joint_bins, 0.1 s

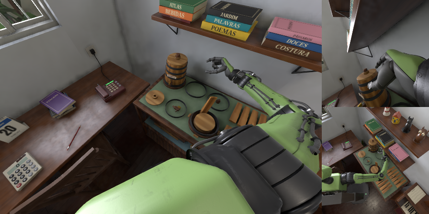R joints -8 68 66 39 123, 521 -526 1075, 64 68 -36, 76 -49 42, 34, tips 15 13 125, 15 80 126, 6 44 75, -10 40 66. Torso joints 765. Base. Camera 114 -29 1507, 50 -22 -84, -41 -91 0

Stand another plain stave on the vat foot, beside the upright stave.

129 125 125 116 130 91 128 128 128 128 128 128 128 128 128 128 128 128 128 128 128 128
